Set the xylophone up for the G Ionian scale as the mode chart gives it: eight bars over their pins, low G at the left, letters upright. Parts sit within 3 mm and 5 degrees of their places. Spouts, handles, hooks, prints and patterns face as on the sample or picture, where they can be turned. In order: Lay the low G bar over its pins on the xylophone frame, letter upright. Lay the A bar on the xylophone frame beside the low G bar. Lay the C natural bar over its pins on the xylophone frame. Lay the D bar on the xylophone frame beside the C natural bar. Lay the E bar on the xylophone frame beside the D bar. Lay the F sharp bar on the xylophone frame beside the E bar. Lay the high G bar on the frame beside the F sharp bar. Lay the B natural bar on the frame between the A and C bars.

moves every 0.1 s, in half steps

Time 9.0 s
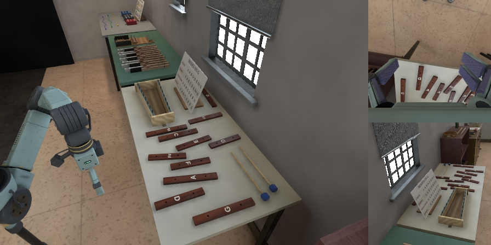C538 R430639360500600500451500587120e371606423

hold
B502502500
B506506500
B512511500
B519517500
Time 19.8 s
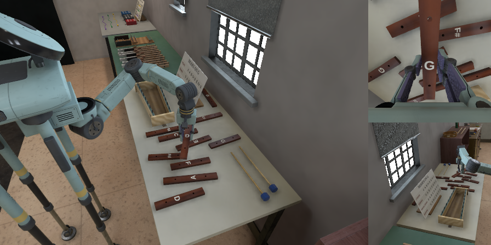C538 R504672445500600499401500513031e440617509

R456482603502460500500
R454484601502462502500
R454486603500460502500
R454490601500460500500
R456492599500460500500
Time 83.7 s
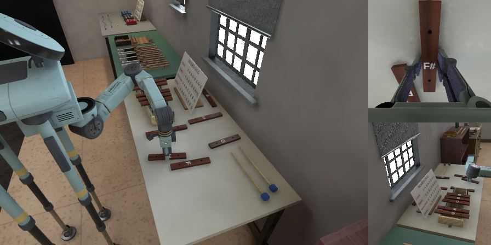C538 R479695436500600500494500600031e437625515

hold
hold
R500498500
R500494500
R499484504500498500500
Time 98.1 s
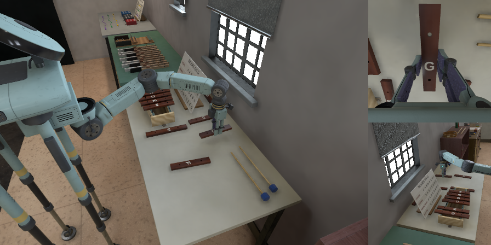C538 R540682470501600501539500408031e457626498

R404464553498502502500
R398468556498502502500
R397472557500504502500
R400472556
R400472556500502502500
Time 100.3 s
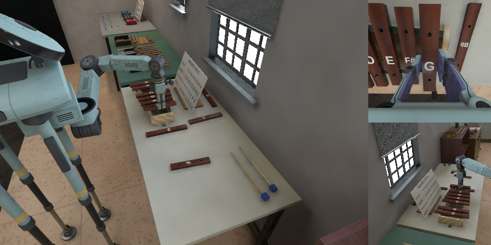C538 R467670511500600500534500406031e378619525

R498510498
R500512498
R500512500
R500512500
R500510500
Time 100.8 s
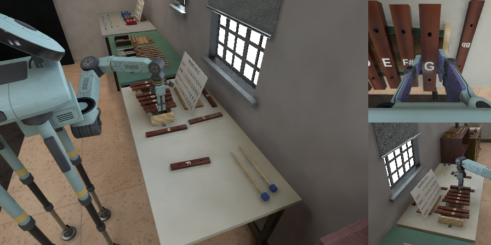C538 R467674511500600500533500406031e378621526

R500510500
R500512500
R500512500
R500512500
R500510500
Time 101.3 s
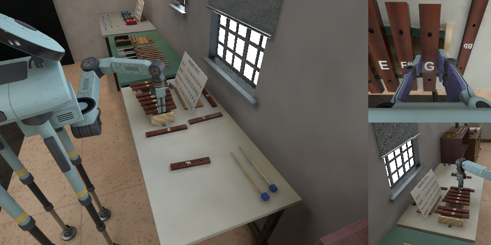C538 R467676511500600500533500406031e378622526

hold
hold
R500500500500500500510
R500500500500500500507
hold
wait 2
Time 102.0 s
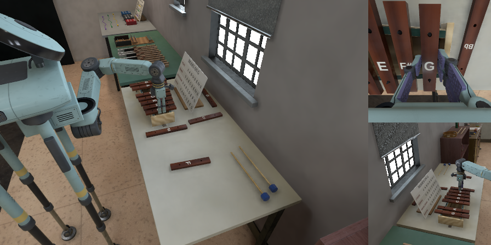C538 R467677511500600500533500406036e378622526

hold
hold
R500498500
R500496500
R500488500
R500480500
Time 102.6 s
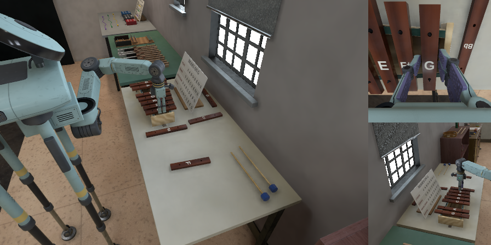C538 R467676511500600500533500406038e378622526

R504468503
R511458508
R525448519
R539444530
R557442544
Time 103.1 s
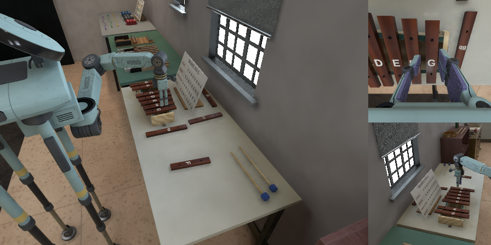C538 R470666514500600500533500406038e383617525

R571446554
R580448560
R582450563
R583448565
R581452565
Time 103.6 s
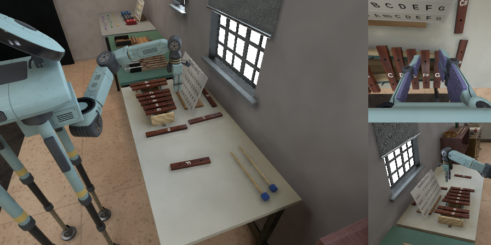C538 R492650530500600499533499406038e405613522

R574456559
R562464549
R546472537
R532482525
R518492514
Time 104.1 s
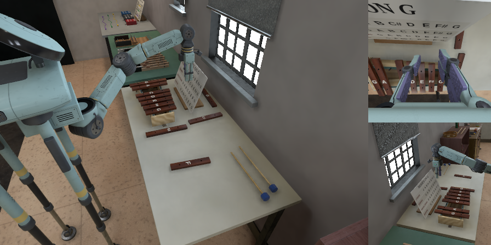C538 R506641541500600499533499406038e426611515

hold
R500500502
hold
hold
R500496500e502498502
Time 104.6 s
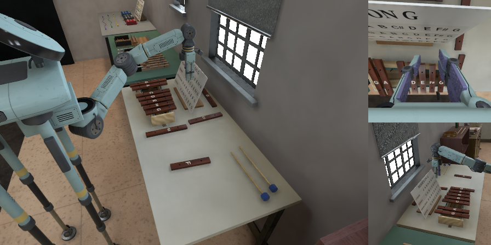C538 R507641542500600500533500406038e427611514

R500482500e502484502
R500464500e502466498
R500450500e505456495
R500454500e505460497
R500460500e502462500
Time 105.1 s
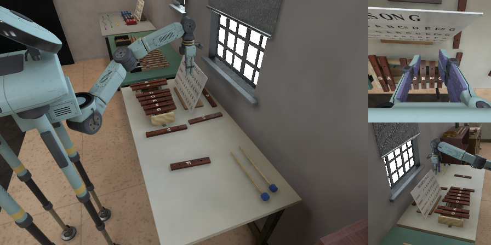C538 R507632542500600500533500406038e428603514

R500464500e500462502
R500466500e497460504
R500480500e495470505
Re497488506
hold
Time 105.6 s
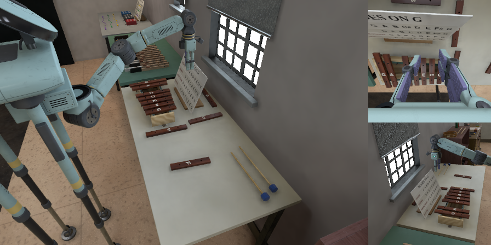C538 R507625542500600500533500406038e427596515

hold
hold
hold
B504501500
B515503500
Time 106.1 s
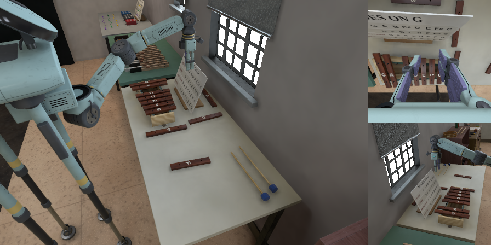C538 R507625542500600500533500406038e427596515

B530507500
B544510501
B553512501
B558513501
B557513500
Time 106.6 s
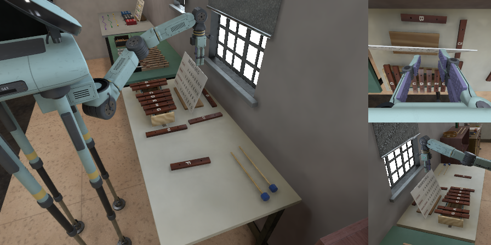C538 R522625556500600500533500406038e444596531

B551512500
B540509500
B528506500
R498496498 B512503500
hold
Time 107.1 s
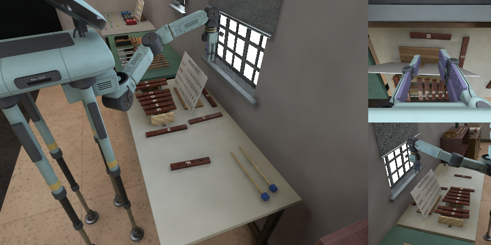C538 R539626572500600500533500406038e459596544

hold
hold
hold
hold
hold
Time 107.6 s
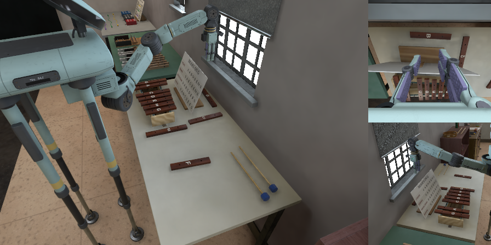C538 R538625571500600500533500406038e458596544

R500500500500516500512
R500500500500536500500
R500500500500554500500
R500500500500566500500
R500500500500572500500
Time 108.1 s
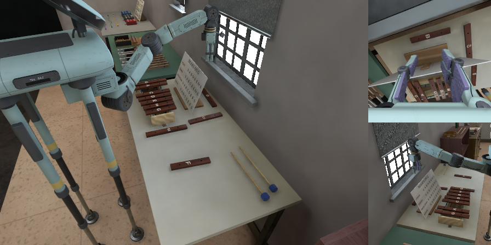C538 R538625571500600500497500400050e458597544

R500500500500570500500
R500500500500566500500
R500502500500558500500
R502510500500548500500
R502522500500544500500
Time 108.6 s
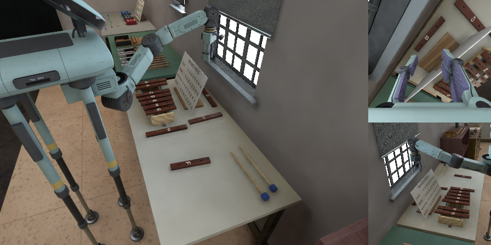C538 R538626571500600500444500417050e459598545

R502544500500542500500
R504562501500540500500
R506580499500538500500
R506592499500540500500
R506594499500540500500
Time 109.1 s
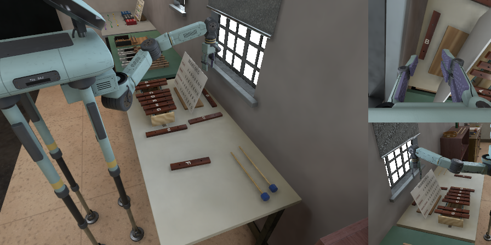C538 R539641571500600500420500440050e455607550

R506596499500538500500
R506594499500534500500
R506590499500528500500
R504586501500520500500
R504582501498512500500
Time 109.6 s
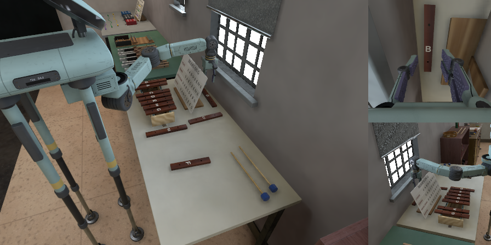C538 R541668571500600500405500469050e453619554

R504574501
R506562501
R504542503
R502526500
R500512500
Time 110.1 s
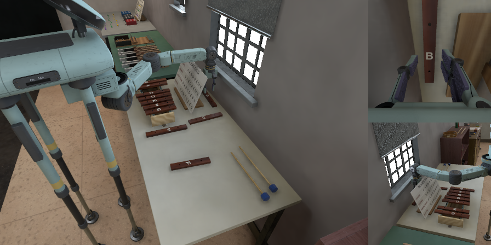C538 R542682571500600499404500471050e454627555

hold
hold
hold
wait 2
Re496474497
Re500442492
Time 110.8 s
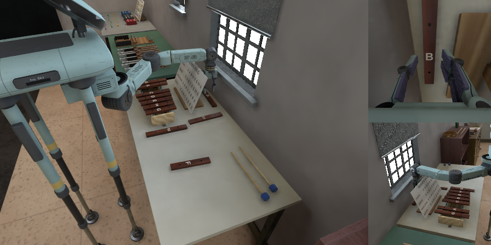C538 R542683571500600499404500471050e453625555

Re500432488
Re505430483
Re508438481
Re512442478
Re516440472
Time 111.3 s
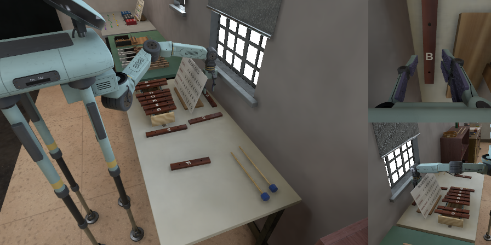C538 R542683571500600499404500471050e455608550

Re518442469
Re521448467
Re523452466
Re525456464
Re519470473
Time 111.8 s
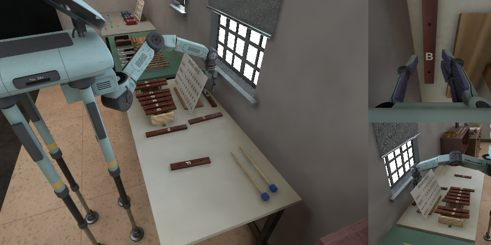C538 R542683571500600499404500471050e461594542

hold
hold
R500504500
R500510500e497510507
R500520500e493520515
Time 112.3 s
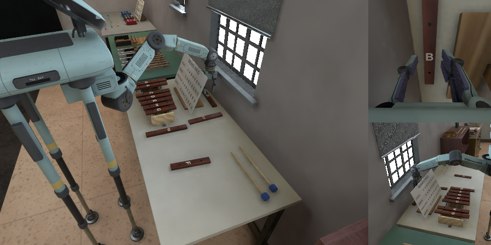C538 R542683571500600499404500471050e462594541

R500528500e492528519
R500534498500502500500e492534521
R500538498e492534519
R500534500e495530515
R500528500e495526513
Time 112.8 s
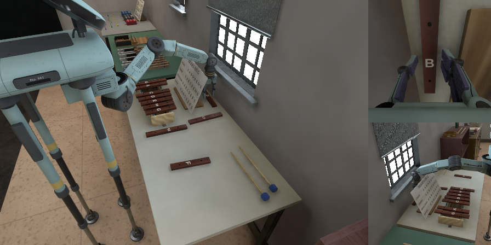C538 R542693571500600499404500472050e461602546

R500520500e496522511
R500512500e495512507
Re497506504
R500502500
hold
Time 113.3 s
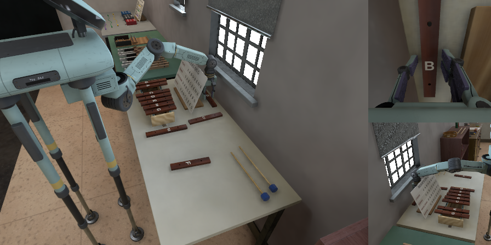C538 R542695571500600499404500472050e460605547

hold
R500500500500500500460
R500500500500500500460
R500500500500500500460
R500500500500500500460
R500500500500500500462
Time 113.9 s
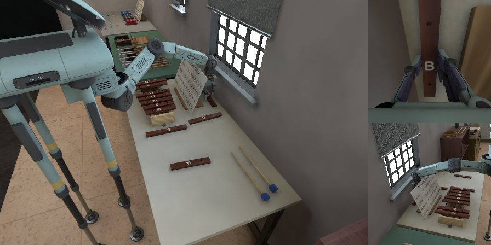C538 R542695571500600499404500472032e460605547

hold
hold
hold
hold
hold
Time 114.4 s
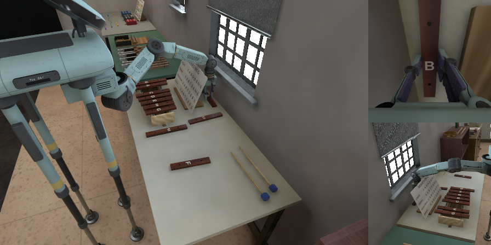C538 R542695571500600499404500472031e460605547

hold
R500496498
R500490498e493504505
R500476500e486506508
R500460502e484502507
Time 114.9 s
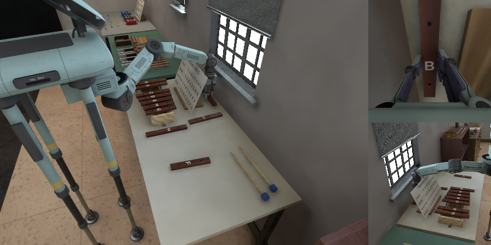C538 R542693571500600499404500472031e459606548

R500436502e483494505
R500416500e481492504
R498400500e483490503
R498394500500500500500e490486500
R500384502e494486497
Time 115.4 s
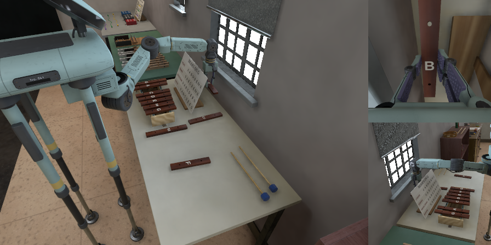C538 R542667571501600500404500472031e454603549

R498384502e504476489
R498388500500498500500
R496386499500494500500
R484388499500488502500
R472398499500484502500e492470486
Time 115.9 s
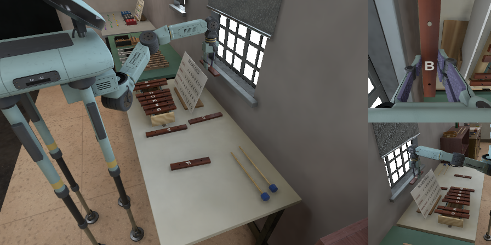C538 R539637571500600500406500466031e455594544

R454414497500478500500e468472498
R435432500500472500500e444476507
R414452500500466500500e419482517
R400472499500462502500e404494522
R392492499500462502500e391504524
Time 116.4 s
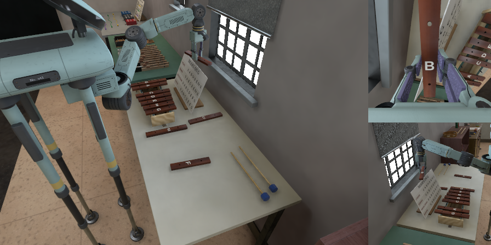C538 R519623571501600501420501440031e438589547

R388504499498460502500
R387516496498460502500e384512510
R387526496498460502500e386526509
R388536499498460502500e387532503
R392542499498460502500e394544502
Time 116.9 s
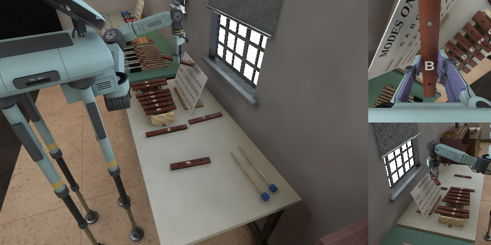C538 R489629571500600501446501416031e408593550

R394550498498460502500e397548496
R400556499498460500500
R406560500498460500500
R409562499498460502500
R419560497500460502500
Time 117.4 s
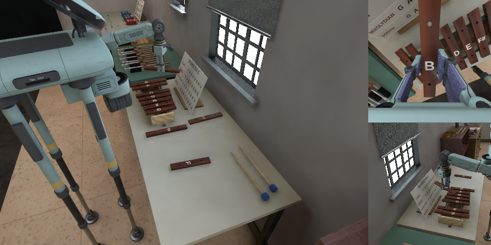C538 R464644570500600500480500402031e382602545

R427562498500460500500
R437560498500462500500
R443558499498460500500
R455554499500460500500
R464552499500464500500
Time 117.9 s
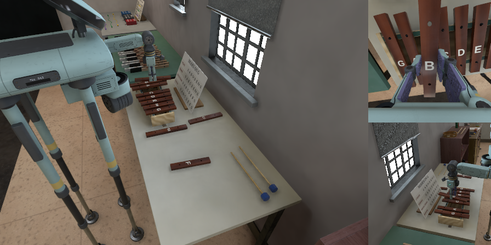C538 R450658570501600500513500401031e366608537

R474546497500470502500
R482542499500474502500
R488536500500482500500
R494528501500490498500
R498518500500496500500
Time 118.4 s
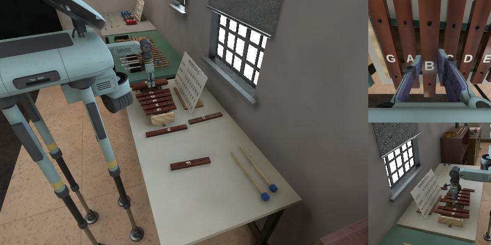C538 R446669570500600500533500406031e362612535

R500510500
hold
R500500500
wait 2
R500502500
R500506500
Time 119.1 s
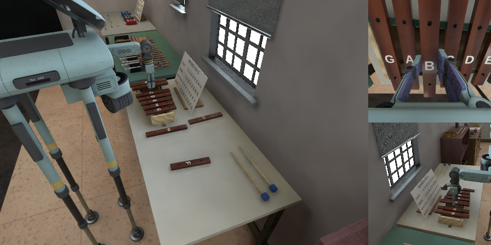C538 R446670570500600500533500406031e362612535

R500510500
R500512500
R500512500
R500512500
R500510500
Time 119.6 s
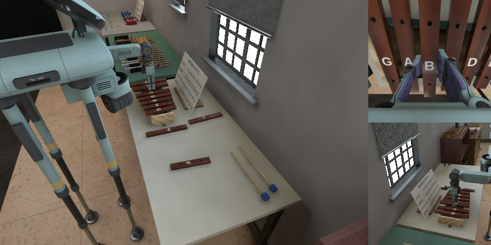C538 R446673570500600500533500406031e362613535

R500510500
R500512500
R500512500
R500512498
R500510498
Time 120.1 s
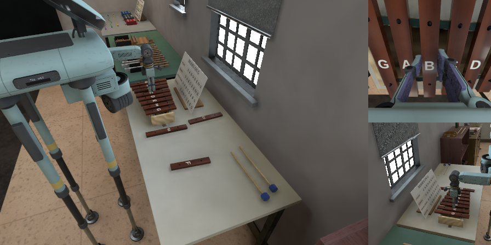C538 R446677570500600500533500406031e362615536

R500510500
hold
hold
hold
R500502500500500500510
R500502500500500500507
